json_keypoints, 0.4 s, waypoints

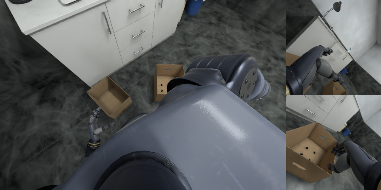R 130 -551 359, 19 -23 -96, 76 -58 29, 39, tips 14 20 124, 21 74 125, 4 74 125, -12 75 122, -28 77 109. L 291 75 622, 9 -99 7, -96 -11 -24, 96, tips 15 12 123, 21 -106 124, 4 -106 125, -13 -107 122, -28 -104 102. Camera 93 -36 1168, 28 -23 -93, -64 -77 0
{"right": {"points": [107.2, -524.0, 473.2, 107.4, -533.8, 350.1, 152.3, -568.3, 367.0], "thumb": [14.4, 19.6, 124.3], "index": [21.0, 73.8, 125.3], "middle": [4.0, 73.6, 124.9], "ring": [-12.4, 74.9, 121.8], "little": [-27.5, 77.0, 109.1]}, "left": {"points": [279.8, 194.2, 612.9, 234.6, 68.9, 607.8, 346.4, 81.1, 636.0], "thumb": [15.0, 11.9, 123.1], "index": [21.1, -105.6, 124.2], "middle": [4.0, -106.2, 125.3], "ring": [-12.6, -106.9, 121.5], "little": [-28.1, -104.4, 102.2]}}

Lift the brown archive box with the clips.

{"right": {"points": [107.2, -524.5, 433.2, 107.6, -533.5, 309.9, 152.5, -568.2, 326.8], "thumb": [14.5, 19.3, 124.3], "index": [21.0, 73.5, 125.7], "middle": [4.1, 73.7, 124.9], "ring": [-12.5, 75.0, 121.8], "little": [-27.4, 76.2, 109.1]}, "left": {"points": [279.8, 194.0, 572.3, 234.6, 68.7, 567.1, 346.4, 81.0, 595.4]}}
